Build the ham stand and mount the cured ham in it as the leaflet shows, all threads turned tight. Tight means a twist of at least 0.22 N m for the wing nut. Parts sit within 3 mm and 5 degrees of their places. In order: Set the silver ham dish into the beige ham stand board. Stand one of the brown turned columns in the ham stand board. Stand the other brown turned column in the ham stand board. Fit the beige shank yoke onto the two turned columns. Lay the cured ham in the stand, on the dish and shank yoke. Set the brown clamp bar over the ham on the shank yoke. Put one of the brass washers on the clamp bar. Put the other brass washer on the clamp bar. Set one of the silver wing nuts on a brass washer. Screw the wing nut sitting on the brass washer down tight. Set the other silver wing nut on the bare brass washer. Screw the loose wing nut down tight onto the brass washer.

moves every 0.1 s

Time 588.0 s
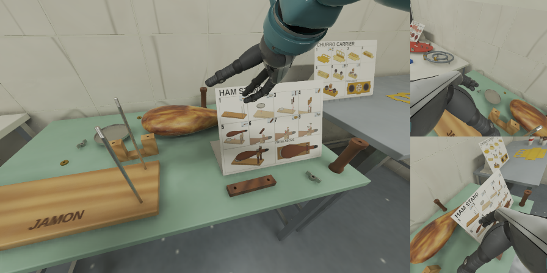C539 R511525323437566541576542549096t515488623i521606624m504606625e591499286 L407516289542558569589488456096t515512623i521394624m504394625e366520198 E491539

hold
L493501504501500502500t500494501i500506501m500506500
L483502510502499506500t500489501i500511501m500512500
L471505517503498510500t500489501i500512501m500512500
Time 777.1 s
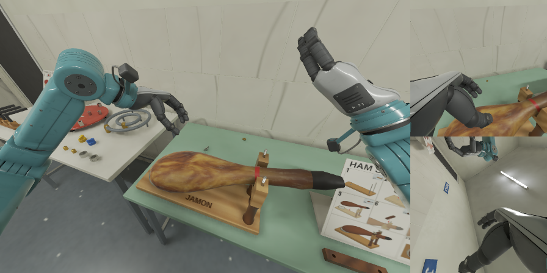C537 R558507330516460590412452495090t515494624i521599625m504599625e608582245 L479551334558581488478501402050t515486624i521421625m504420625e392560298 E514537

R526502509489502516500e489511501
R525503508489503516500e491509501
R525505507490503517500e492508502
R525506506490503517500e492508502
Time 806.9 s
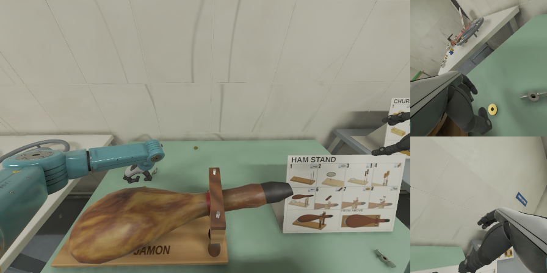C537 R619555324505577564554444563090t515494624i521599625m504599625e591596248 L423637347500600500599500511023t517479606i517427607m506456574e400565302 E514537

hold
hold
L500513500500501500500
L500525500500502500500
L501530499
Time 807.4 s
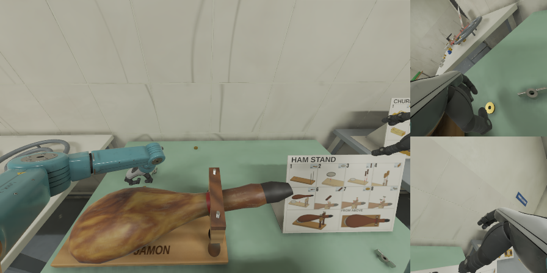C537 R619555324505577564554444563090t515494624i521599625m504599625e591596248 L423642347500600500599500510023t517479606i517427607m506456574e401567302 E514537

L501526499
L501521499
L500515500500500500500
L500508500
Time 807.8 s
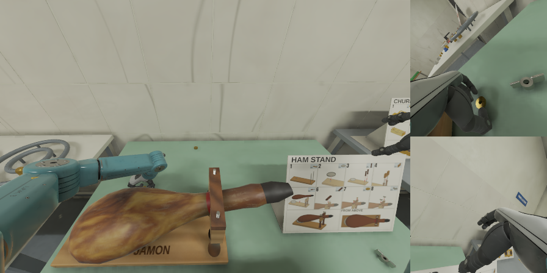C537 R619555324505577564554444563090t515494624i521599625m504599625e591596248 L423651346500600500600500510023t517479606i517427607m506456574e405572302 E514537

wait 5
L500501500
hold
hold
hold
Lt500495500i500505500
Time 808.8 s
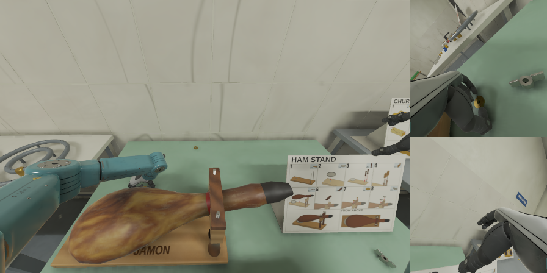C537 R619555324505577564554444563090t515494624i521599625m504599625e591596248 L423652346500600500600500510023t517479606i517427607m506456574e405572301 E514537

hold
hold
Li501504500
Li500504500
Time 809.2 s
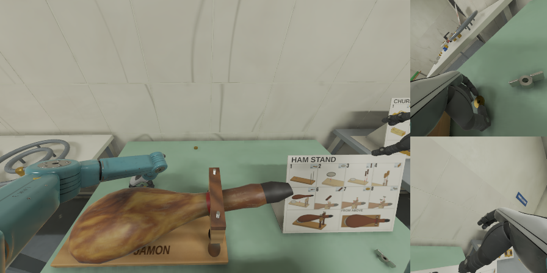C537 R619555324505577564554444563090t515494624i521599625m504599625e591596248 L423652346500600500600500510016t517475606i517431607m506456574e405572301 E514537

Lt501499500i501504500
Lt501497500i500504500
Lt501496500i501504501
Lt500496500i500504501
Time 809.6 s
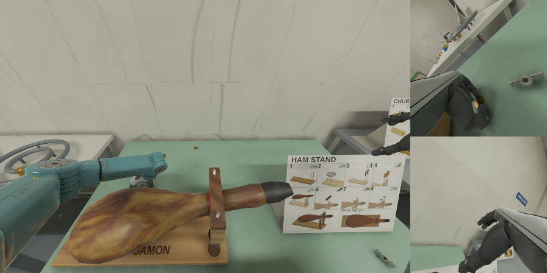C537 R619555324505577564554444563090t515494624i521599625m504599625e591596248 L423652346500600500600500510011t517473606i518436607m506456574e405572301 E514537

Lt500500499i500501500
Lt500498498i500502498m500500497
hold
Lt500496499i500504499m500500497
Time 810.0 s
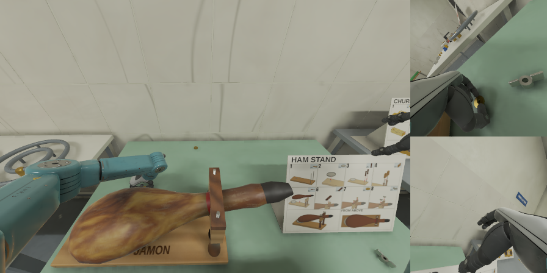C537 R619555324505577564554444563090t515494624i521599625m504599625e591596248 L423652346500600500600500510010t517471606i518436607m506456572e405572301 E514537

Lm500500497
Lm500500497
Li501504498m500500497
Lm500500497
L500499500
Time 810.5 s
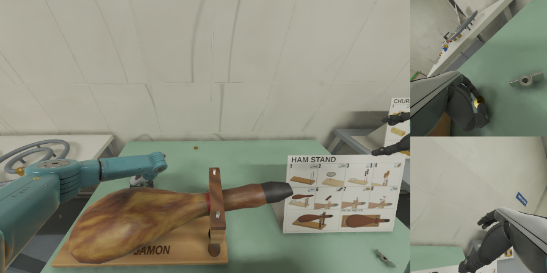C537 R619555324505577564554444563090t515494624i521599625m504599625e591596248 L423652346500600500600500510010t517471606i518436608m506456568e405572301 E514537

L500491500m500500497
L500483500
L500477500
L500475500
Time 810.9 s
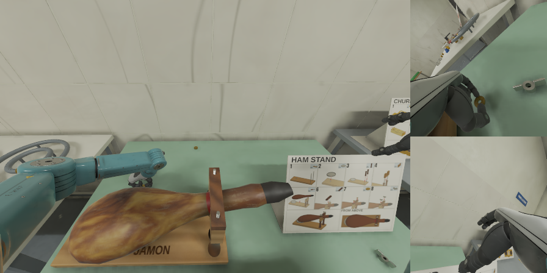C537 R619555324505577564554444563090t515494624i521599625m504599625e591596248 L423647346500600500600500510010t517471607i518436608m506456565e402569301 E514537

L499476500
L500478500
L500486500
hold
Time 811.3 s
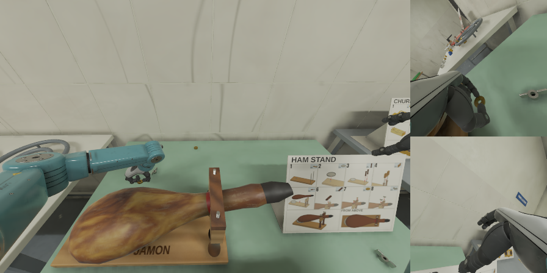C537 R619555324505577564554444563090t515494624i521599625m504599625e591596248 L423637346500600500600500510010t517471607i518436608m506456565e400566301 E514537

hold
hold
L508490503502503497500
L517479507504505493500
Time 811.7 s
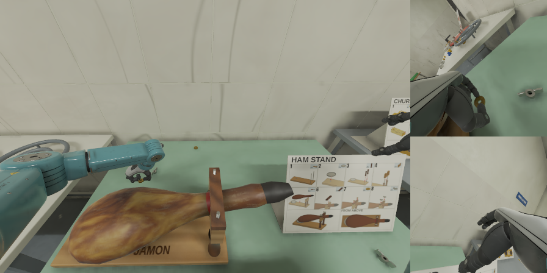C537 R619555324505577564554445563090t515494624i521599625m504599625e591596248 L424636346502600501600498508010t517471607i518436608m506456565e399565301 E514537

L524469511505506489500
L529464512506507486500e493483501
L532460513507508485500e493482501
L532459513507508485500e495484501
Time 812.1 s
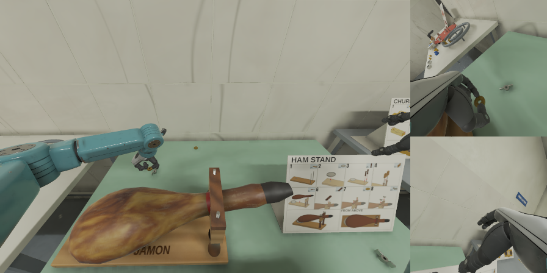C537 R619555324505577564554444563090t515494624i521599625m504599625e591596248 L438619352523597509597477495010t517471607i518436608m506456565e397559302 E514537

L532460514507508485500
L532460514507509485500
L532460514507509485500
L533461513507509485500
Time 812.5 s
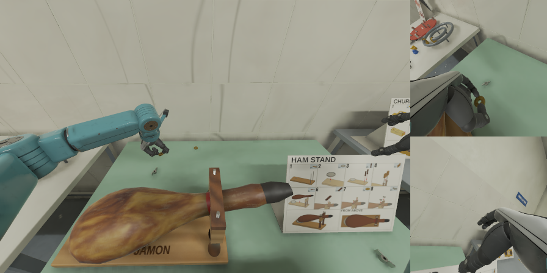C537 R619556324505577564554444563090t515494624i521599625m504599625e591596247 L453602358545588515589458480010t517471607i518436608m506456565e396554303 E514537

L534464511507510485500
L535468508507511486500
L536476504506513489500
L537484499505516491500e506497505
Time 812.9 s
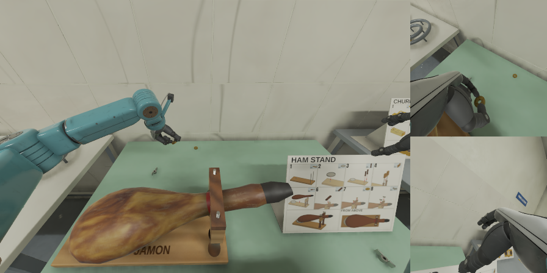C537 R619555324505577564554444563090t515494624i521599625m504599625e591596248 L467591361560579513577447464010t517471607i518436608m506456565e398553304 E514537

L536492494505517493500
L535496491505518495500
L533499489505518496500
L532500488506518496500
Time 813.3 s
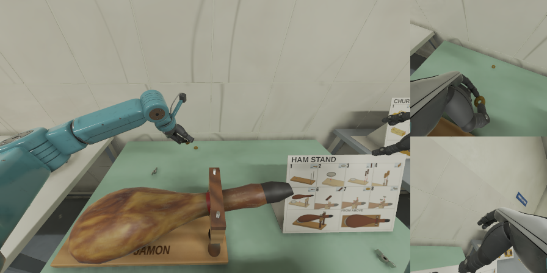C537 R619555324505577564554444563090t515494624i521599625m504599625e591596248 L482588357568573502560445442010t517471607i518436608m506456565e402553306 E514537

L530501486506518496500
L529501485507518497500
L527500485507518497500
L526500484507517497500e504502501
